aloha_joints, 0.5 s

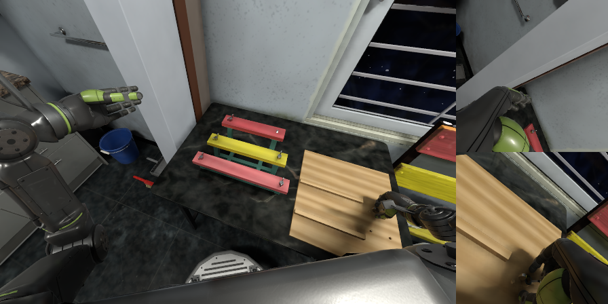R joints 32 100 -98 100 -25 -20 141, 234 -602 25, 0 0 -100, 84 -54 0, 18, tips 15 23 125, 15 70 125, 7 43 75, -10 40 66, -21 39 60. L joints 30 18 9 133 51 -92 101, 475 153 433, 36 -93 -11, -84 -37 40, 96, tips 15 12 123, 21 -106 124, 4 -106 125, -13 -107 122, -28 -104 102. Torso joints 450. Base. Head -8 52. Camera 95 -13 662, 61 -9 -79, -14 -99 0
[0.528, 0.310, 0.155, 2.314, 0.883, -1.603, 1.768, 1.00, 0.015, 0.012, 0.123, 0.021, -0.106, 0.124, 0.004, -0.106, 0.125, -0.013, -0.107, 0.122, -0.028, -0.104, 0.102, 0.556, 1.750, -1.707, 1.743, -0.428, -0.355, 2.468, 0.19, 0.015, 0.023, 0.125, 0.015, 0.070, 0.125, 0.007, 0.043, 0.075, -0.010, 0.040, 0.066, -0.021, 0.039, 0.060, 0.450, 0.000, 0.000, 0.000, -0.141, 0.908]

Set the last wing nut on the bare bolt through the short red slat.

[0.529, 0.310, 0.153, 2.315, 0.882, -1.604, 1.769, 1.00, 0.015, 0.012, 0.123, 0.021, -0.106, 0.124, 0.004, -0.106, 0.125, -0.013, -0.107, 0.122, -0.028, -0.104, 0.102, 0.555, 1.752, -1.706, 1.743, -0.426, -0.354, 2.468, 0.09, 0.015, 0.030, 0.125, 0.015, 0.064, 0.125, 0.007, 0.043, 0.074, -0.010, 0.040, 0.066, -0.021, 0.039, 0.060, 0.450, 0.000, 0.000, 0.000, -0.141, 0.907]
